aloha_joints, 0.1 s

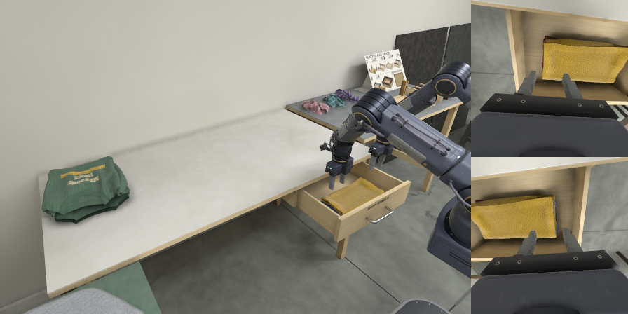R joints -28 70 -44 82 39 42 -21, 551 -142 847, 3 7 -100, -1 -100 -7, 54. L joints 4 64 14 80 -43 45 35, 556 113 848, 2 -7 -100, -1 -100 7, 54. Torso joints 592. Base. Camera -93 1018 1589, 74 -46 -50, -54 -84 -3
[0.068, 1.109, 0.251, 1.398, -0.750, 0.787, 0.604, 0.49, -0.493, 1.229, -0.767, 1.440, 0.680, 0.735, -0.364, 0.49, 0.592, 0.000, 0.000, 0.000]

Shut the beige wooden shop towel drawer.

[0.072, 1.044, 0.267, 1.471, -0.754, 0.766, 0.626, 0.49, -0.524, 1.166, -0.769, 1.505, 0.673, 0.720, -0.382, 0.49, 0.592, 0.000, 0.000, 0.000]
